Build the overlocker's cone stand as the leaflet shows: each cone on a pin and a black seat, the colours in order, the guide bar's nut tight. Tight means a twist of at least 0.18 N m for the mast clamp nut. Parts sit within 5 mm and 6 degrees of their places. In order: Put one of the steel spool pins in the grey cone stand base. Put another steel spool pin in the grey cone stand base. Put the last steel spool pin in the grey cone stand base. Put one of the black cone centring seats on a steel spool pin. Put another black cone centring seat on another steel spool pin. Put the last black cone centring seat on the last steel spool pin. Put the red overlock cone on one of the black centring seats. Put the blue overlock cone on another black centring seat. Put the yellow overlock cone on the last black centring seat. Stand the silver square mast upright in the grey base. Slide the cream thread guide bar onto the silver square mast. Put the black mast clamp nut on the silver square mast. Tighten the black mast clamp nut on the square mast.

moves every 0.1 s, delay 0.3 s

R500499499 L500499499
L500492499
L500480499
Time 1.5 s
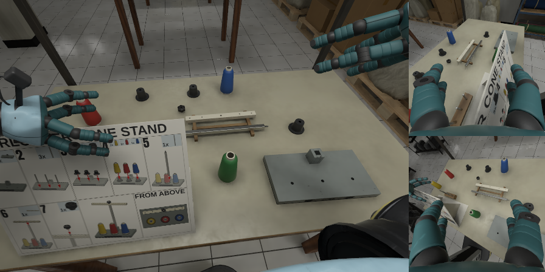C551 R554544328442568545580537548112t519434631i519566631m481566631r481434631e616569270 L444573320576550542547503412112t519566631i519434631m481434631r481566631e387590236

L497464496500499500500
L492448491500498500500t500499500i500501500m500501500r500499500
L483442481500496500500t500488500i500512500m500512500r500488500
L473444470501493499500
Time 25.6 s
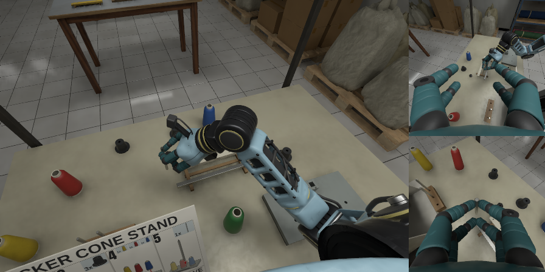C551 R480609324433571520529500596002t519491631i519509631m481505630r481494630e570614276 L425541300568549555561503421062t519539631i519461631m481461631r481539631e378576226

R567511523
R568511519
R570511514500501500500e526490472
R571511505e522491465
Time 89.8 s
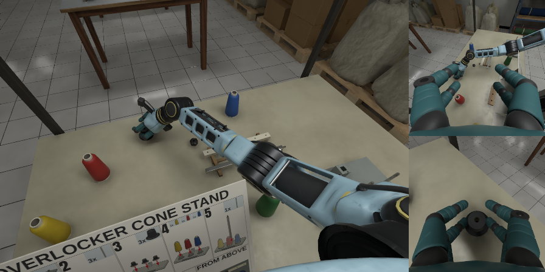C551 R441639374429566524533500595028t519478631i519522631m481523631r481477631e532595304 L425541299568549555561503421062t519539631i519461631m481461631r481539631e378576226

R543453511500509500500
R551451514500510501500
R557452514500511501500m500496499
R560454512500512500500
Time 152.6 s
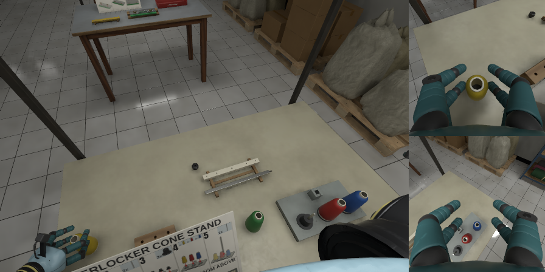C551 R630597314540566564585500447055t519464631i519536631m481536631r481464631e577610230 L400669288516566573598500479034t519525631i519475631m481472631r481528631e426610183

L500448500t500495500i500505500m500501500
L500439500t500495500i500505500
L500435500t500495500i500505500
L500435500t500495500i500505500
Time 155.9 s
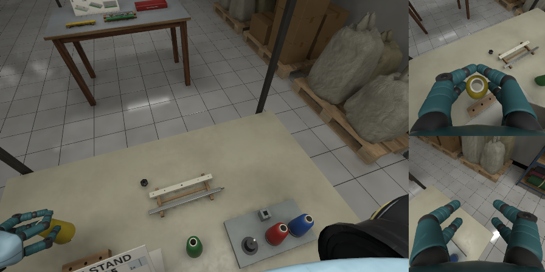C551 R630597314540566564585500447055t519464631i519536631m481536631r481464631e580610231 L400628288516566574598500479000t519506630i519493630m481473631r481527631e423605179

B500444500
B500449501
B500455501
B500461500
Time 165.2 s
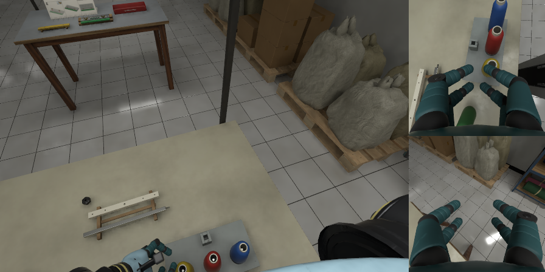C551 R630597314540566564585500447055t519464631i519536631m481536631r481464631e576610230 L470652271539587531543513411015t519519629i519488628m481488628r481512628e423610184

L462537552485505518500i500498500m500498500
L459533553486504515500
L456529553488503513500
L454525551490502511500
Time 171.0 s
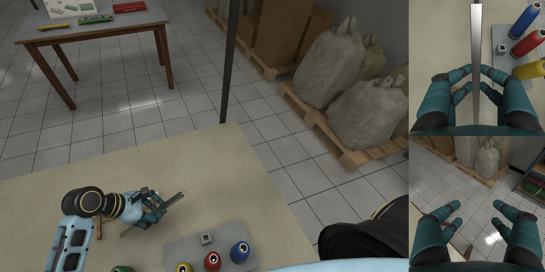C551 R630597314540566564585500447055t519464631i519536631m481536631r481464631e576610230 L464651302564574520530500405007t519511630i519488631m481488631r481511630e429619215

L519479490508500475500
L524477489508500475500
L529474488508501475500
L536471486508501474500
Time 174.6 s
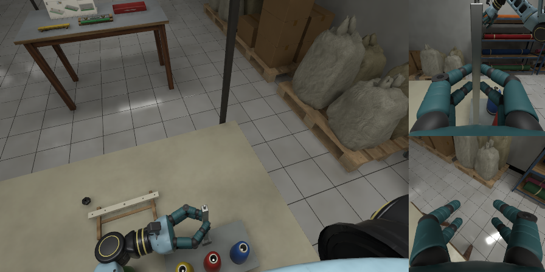C551 R630597314540566564585500447055t519464631i519536631m481536631r481464631e576610230 L497634288596500529529501404007t519511630i519488631m481488631r481511630e452617198

L499516499
L499518500
L499518500
L499516500t500481490i500533478m500533477r500468480
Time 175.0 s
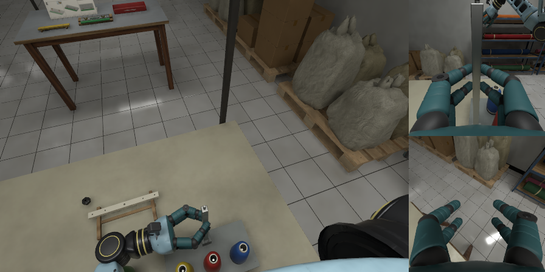C551 R630597314540566564585500447055t519464631i519536631m481536631r481464631e576610230 L497636288596500529529501404007t519511630i519488630m481488631r481511630e452617199

L499511499t500493497i500513494m500513494r500488495
L499506499t500501500i500499500m500499500r500501500
Lt500503500i500497500m500497500r500503500
Lt500505500i500495500m500495500r500505500
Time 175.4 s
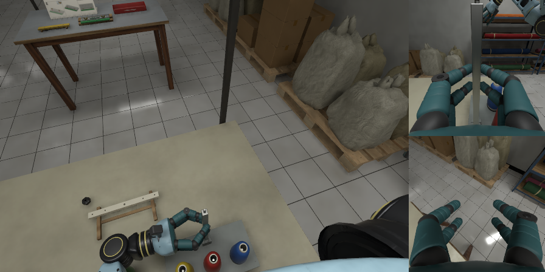C551 R630597314540566564585500447055t519464631i519536631m481536631r481464631e576610230 L497641288596500529529501404007t519511630i519488631m481488631r481511631e452617201

Lt500515501i500485500m500485500r500516500
Lm500487500
Li500491500m500491500r500511500
Lt500503500r500504500
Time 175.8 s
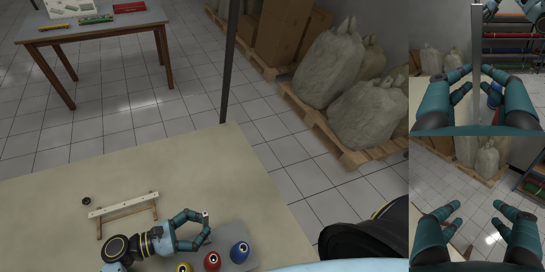C551 R630597314540566564585500447055t519464631i519536631m481536631r481464631e576610230 L497642288596500529529501404016t519516630i519483631m481483631r481515631e452617201

hold
hold
hold
L488500496
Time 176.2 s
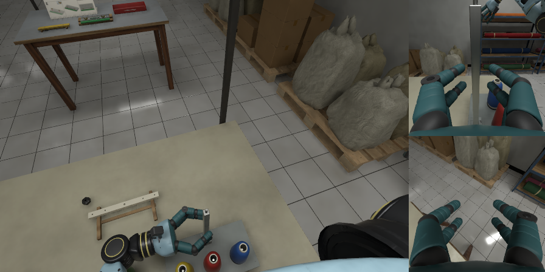C551 R630597314540566564585500447055t519464631i519536631m481536631r481464631e576610230 L497642288596500529529501404039t519528631i519472631m481472631r481528631e452617201

L477500494500499501500t500499500i500501500m500501500r500499500
L467500493498499505500t500496499i500506499m500506499r500493499
L464500496497499510500t500499500i500501500m500501500r500499500
L467500501495500516500
L473500506495499520500e484501498
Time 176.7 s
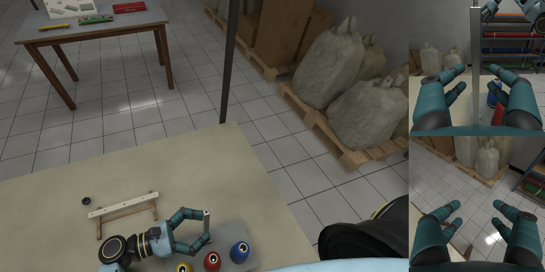C551 R630597314540566564585500447055t519464631i519536631m481536631r481464631e576610230 L494642287596501529529501404038t519527631i519473631m481472631r481528631e449617199

L477500509494499522500r500501500
L480500511493499523500
L480500511493499524500
L479500512493498524500
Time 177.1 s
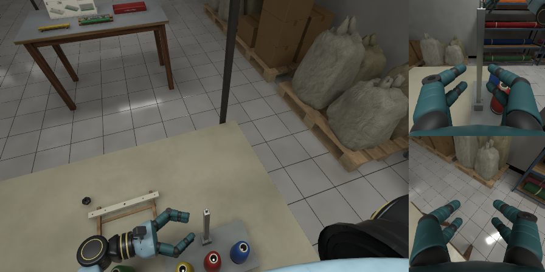C551 R630597314540566564585500447055t519464631i519536631m481536631r481464631e576610230 L484643288594518529529501404036t519526631i519474631m481474631r481526631e444618198

L475499514493498524500
L469499517493498524500
L462498522493499523500
L456497525493499521500
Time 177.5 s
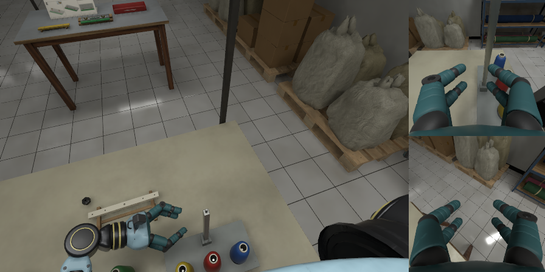C551 R630597314540566564585500447055t519464631i519536631m481536631r481464631e576610230 L478644291585544528530501405036t519526631i519474631m481474631r481526631e438618201

L457496524493500517500
L463497520495500513500
L476498513497500508500
L487498506
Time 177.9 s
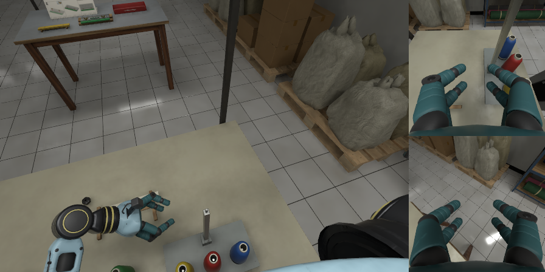C551 R630597314540566564585500447055t519464631i519536631m481536631r481464631e576610230 L466644298572565524531502405036t519526631i519474631m481474631r481526631e430619211

hold
hold
hold
hold
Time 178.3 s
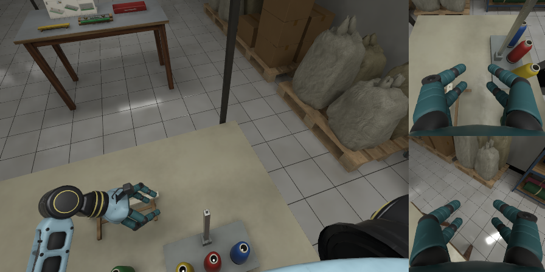C551 R630597314540566564585500447055t519464631i519536631m481536631r481464631e576610230 L458643302566572522531501405036t519526631i519474631m481474631r481526631e426619215

hold
L500500500e480495499
Le456487498
Le436477500
Le430469503
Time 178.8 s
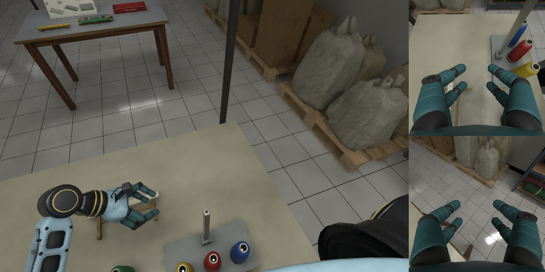C551 R630597314540566564585500447055t519464631i519536631m481536631r481464631e576610230 L458643302565572522531501405036t519526631i519474631m481474631r481526631e425618215

Le431463507
Le437458512
Le443455515
Le451454518
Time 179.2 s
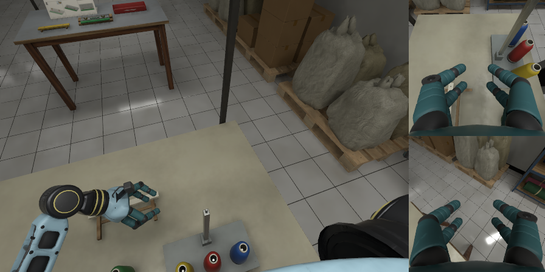C551 R630597314540566564585500447055t519464631i519536631m481536631r481464631e576610230 L459643303565573522531501405036t519526631i519474631m481474631r481526631e406611217

Le458454520
L498500498e465455521
Le471456522
L498500498e476457522
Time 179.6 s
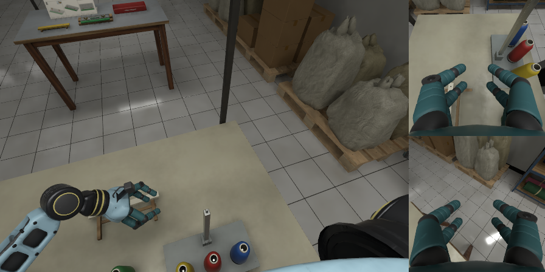C551 R630597314540566564585500447055t519464631i519536631m481536631r481464631e576610230 L459643303565573522531501405036t519526631i519474631m481474631r481526631e389597222

Le481458523
Le486465519
hold
L498500499
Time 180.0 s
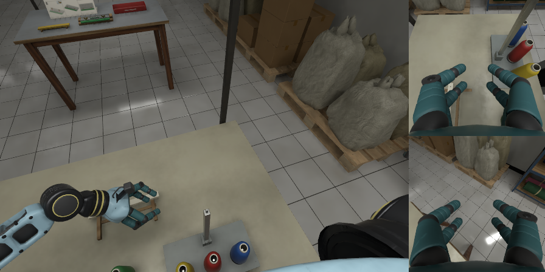C551 R630597314540566564585500447055t519464631i519536631m481536631r481464631e577610230 L459643302565572522531501405036t519526631i519474631m481474631r481526631e381584229

hold
hold
hold
hold
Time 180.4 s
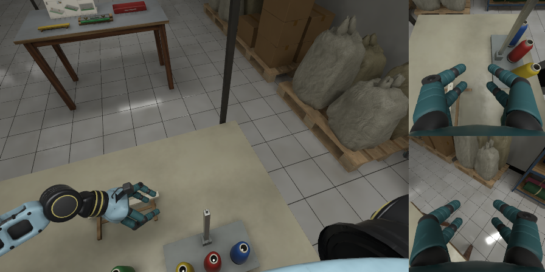C551 R630597314540566564585500447055t519464631i519536631m481536631r481464631e577610230 L458643302565572522531501405036t519526631i519474631m481474631r481526631e379578232

L491506502
L479514506
L464525511
L453534515499499500500
L445539519
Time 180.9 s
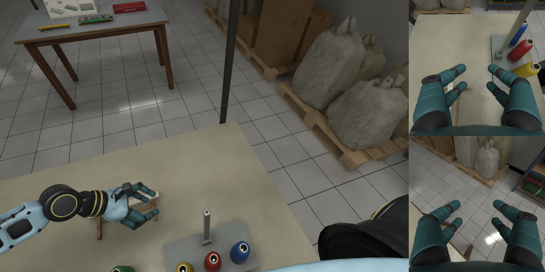C551 R630597314540566564585500447055t519464631i519536631m481536631r481464631e576610230 L457644303566572522531501405036t519526631i519474631m481474631r481526631e379579232

L441542520
L440542520500499501500
L440543520
L443544520
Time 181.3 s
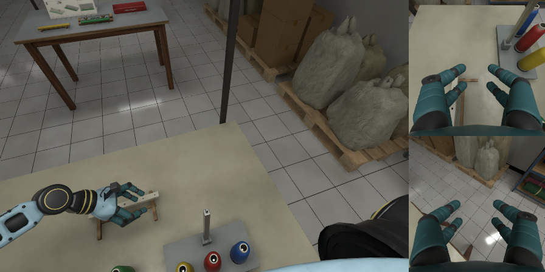C551 R630597314540566564585500447055t519464631i519536631m481536631r481464631e577610230 L443654308566572521531500405036t519526631i519474631m481474631r481526631e381583232

L449544519
L468539516
L488533512
L501522507
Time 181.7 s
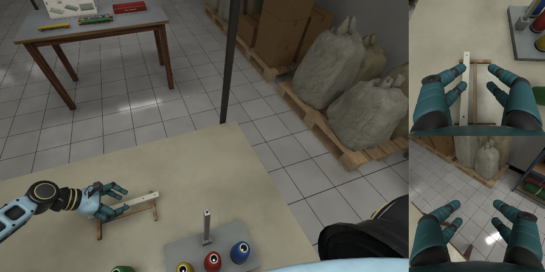C551 R630597314540566564585500447055t519464631i519536631m481536631r481464631e577610230 L424668315566572521531499405036t519526631i519474631m481474631r481526631e388590239

hold
hold
hold
hold
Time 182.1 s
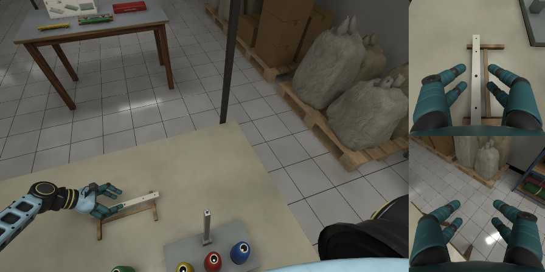C551 R630597314540566564585500447055t519464631i519536631m481536631r481464631e577610229 L419678318566572522532500405036t519526631i519474631m481474631r481526631e396594245

hold
hold
L500500499
hold
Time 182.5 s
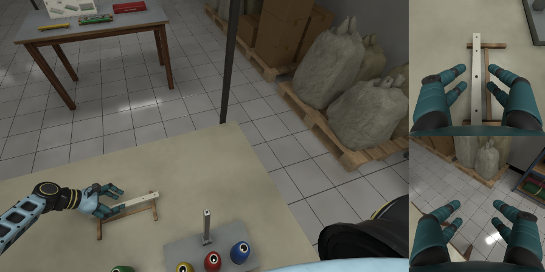C551 R630597314540566564585500447055t519464631i519536631m481536631r481464631e577610229 L420679319565573522532500405036t519526631i519474631m481474631r481526631e396594246

L503504500
L509510503499499501500
L514517505
L516520506
L513517504
L509510502
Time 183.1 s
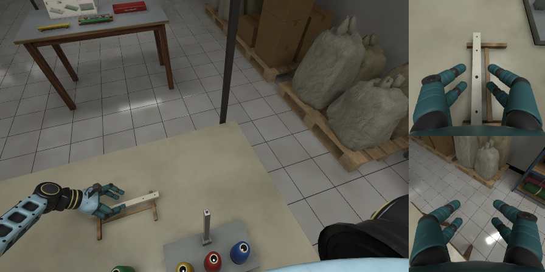C551 R630597314540566564585500447055t519464631i519536631m481536631r481464631e577610230 L421681319565573522532500405036t519526631i519474631m481474631r481526631e398596247

hold
hold
L500500499t500495500i500510500m500505500r500495500
hold
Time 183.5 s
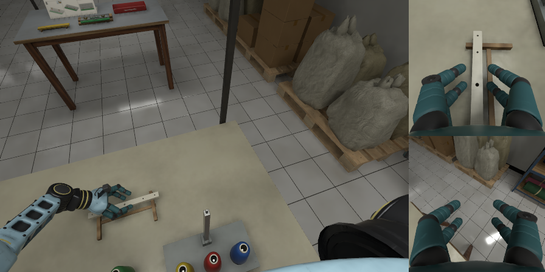C551 R630597314540566564585500447055t519464631i519536631m481536631r481464631e576610229 L424686321564574522533499405036t519526631i519474631m481474631r481526631e403598250

Lt500495500i500505500m500505500r500495500
Lt500495500i500504500m500505500r500495500
Lt500495500m500505500r500495500
Lt500499500i500501500m500501500r500499500
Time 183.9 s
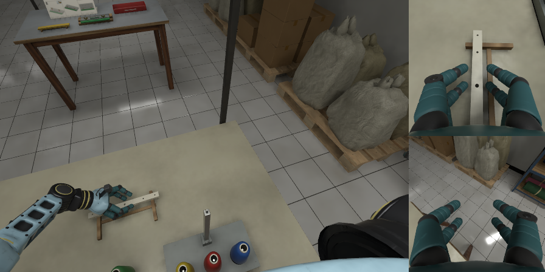C551 R630597314540566564585500447055t519464631i519536631m481536631r481464631e577610229 L425686321564574522533499405025t519522631i519481631m481477631r481523631e404598251

Lt500494498i500510497m500509497r500491497
Lt500499500i500501500m500501500r500499500
Lt500495499i500507498m500508498r500492498
Lt500492497i500511495m500514495r500486495
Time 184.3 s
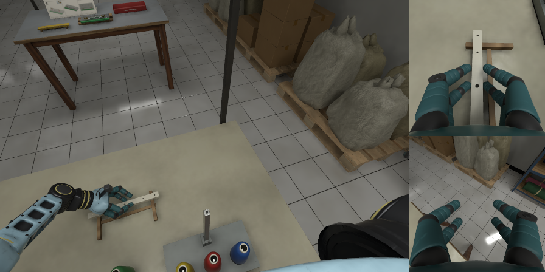C551 R630597314540566564585500447055t519464631i519536631m481536631r481464631e577610229 L425686321564574522533499405019t518518631i519483631m481481631r481519631e404598251

Lt500501500i500496501m500501500r500499500
Lm500500501r500500501
hold
hold
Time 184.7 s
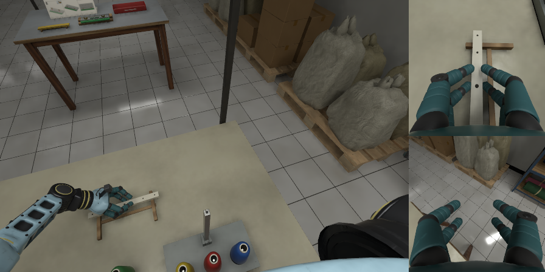C551 R630597314540566564585500447055t519464631i519536631m481536631r481464631e577610229 L425686321564574522533499405002t519511629i519492628m481484630r481516631e404598251

Lt500501501
hold
L501500499r500498499
Lm500502499
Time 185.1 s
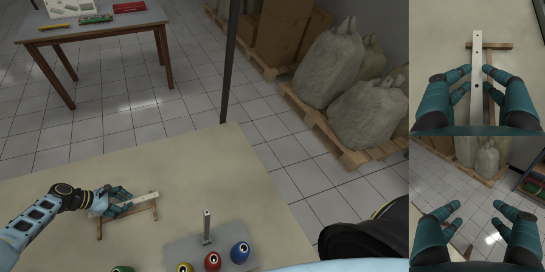C551 R630597314540566564585500447055t519464631i519536631m481536631r481464631e577610229 L425686321564574522533499406017t518517631i519483631m481482632r481517632e403598251

hold
Lr500498499
hold
Lm500503499
hold
Lr500497500
L500493499
L501483499e482491491
L507470498r500497499e470484483
L518460494m500503499e463479477
L532453489e463477475
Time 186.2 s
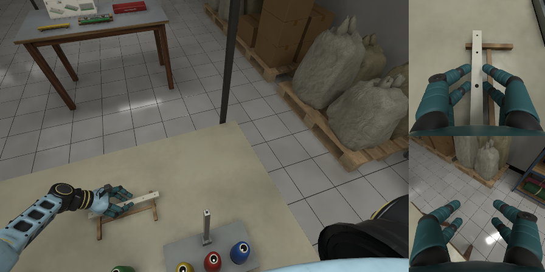C551 R630597314540566564585500447055t519464631i519536631m481536631r481464631e576610229 L425683321564574522533500405017t518517631i519483631m481483631r481517632e402597249

L544450485m500504499e467476477
L550448483r500497499e473476482
L553448483e479477488
L553447485500501498500e484478495
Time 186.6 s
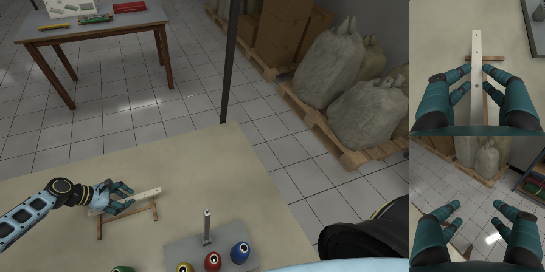C551 R630597314540566564585500447055t519464631i519536631m481536631r481464631e577610229 L433671319563574522533500406017t518517631i519483631m481483631r481517631e390590242

L552447487
L551446488r500496498
L550445489
L550443490
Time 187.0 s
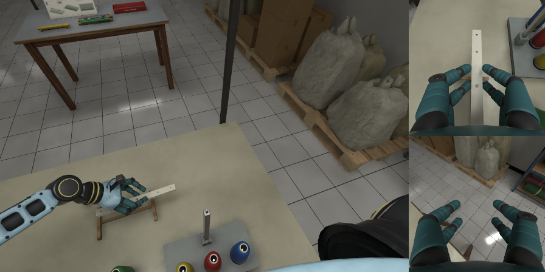C551 R630597314540566564585500447055t519464631i519536631m481536631r481464631e576610230 L449655315564574522533500406017t518517631i519483631m481483631r481517631e384583240

L549443491m500504499
L549444491r500496499
L549445490501501499500e505483523
L551447487e508484526
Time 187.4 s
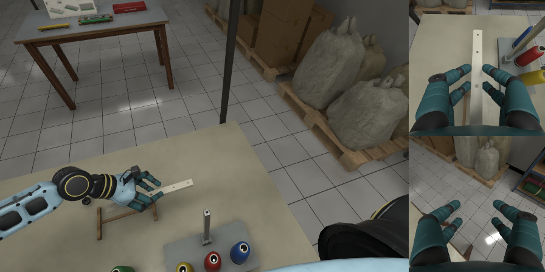C551 R630597314540566564585500447055t519464631i519536631m481536631r481464631e577610230 L464638312564574522533500405017t518517631i519483631m481483631r481517631e383577242

L552449483500502499500
L553452480m500505499
L554454477500502500500
L554457475500502500500
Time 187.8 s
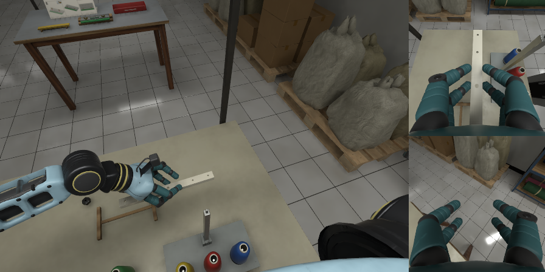C551 R630597314540566564585500447055t519464631i519536631m481536631r481464631e577610229 L480621308564573522532500405017t518517631i519483631m481483631r481517631e384572250

L554460474500502500500
L546472476500502499500r500495499
L533491482
L519504488
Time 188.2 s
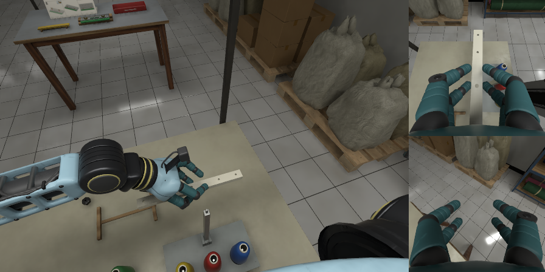C551 R630597314540566564585500447055t519464631i519536631m481536631r481464631e576610230 L497607301565574520530500405017t518517631i519483631m481483631r481517631e391569260

hold
L502504496
L500501498m500505498
hold
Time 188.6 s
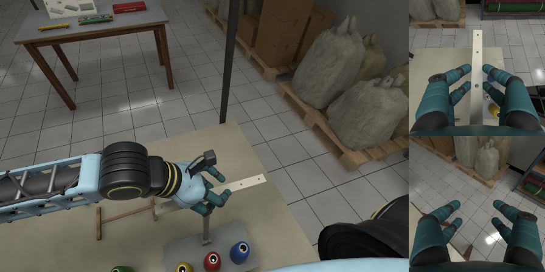C551 R630597314540566564585500447055t519464631i519536631m481536631r481464631e576610229 L506606297565573519529499404017t518517631i519483631m481483631r481517631e396570265

hold
L496500491500500501500
L492501483
L488501478500500502500r500494499
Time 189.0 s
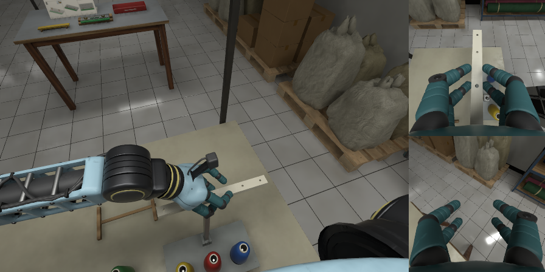C551 R630597314540566564585500447055t519464631i519536631m481536631r481464631e576610229 L506606297565573519529499404017t518517631i519483631m481483631r481517631e396570265

L488502477500500502500
L491506483r500494498
L495511489
L498514495e499503497
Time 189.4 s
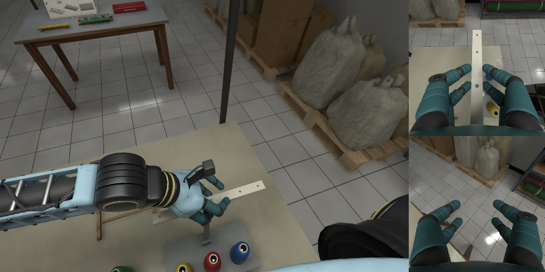C551 R630597314540566564585500447055t519464631i519536631m481536631r481464631e576610230 L503607292564574519529500404017t518517631i519483631m481483631r481517632e394571263

L500514498
L499510499
hold
L499502498
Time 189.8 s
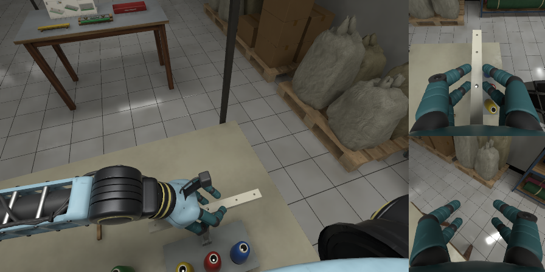C551 R630597314540566564585500447055t519464631i519536631m481536631r481464631e576610230 L502610290564575519529500404017t518517631i519483631m481483631r481516631e393572261

hold
hold
hold
L500503499
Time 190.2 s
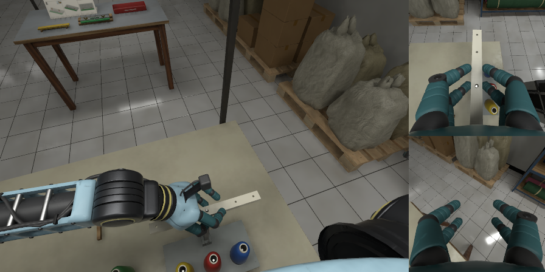C551 R630597314540566564585500447055t519464631i519536631m481536631r481464631e576610230 L502612289564575519529500404017t518517631i519483631m481483631r481516631e393572261

L499506499t500506500i500494500m500500498r500501498
L499506499t500509500i500491500m500494498r500506498
L499504499m500493499r500508499
Lm500493500r500508500
Lt500502500m500495501r500505501
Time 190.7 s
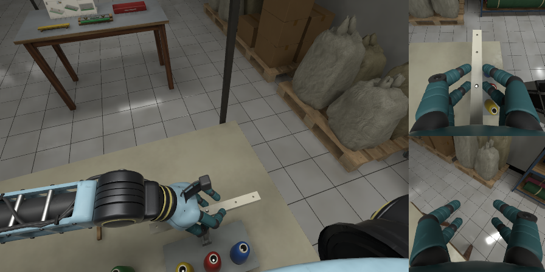C551 R630597314540566564585500447055t519464631i519536631m481536631r481464631e576610229 L502613289564575519529500404022t518520631i519481631m481482631r481517631e393573260

hold
hold
hold
hold
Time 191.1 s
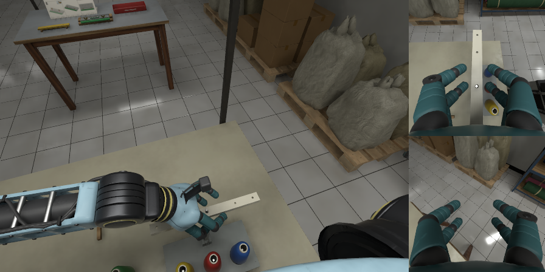C551 R630597314540566564585500447055t519464631i519536631m481536631r481464631e576610230 L502614290564575519529500404035t519526631i519474631m481474631r481526631e393573260

hold
L499499498
hold
hold
L499500498
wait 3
L498488498
L494478499t500504500i500496500m500496500r500504500
L482472505499497500500
L469476513498495500500t500503500
L455487523497492500500
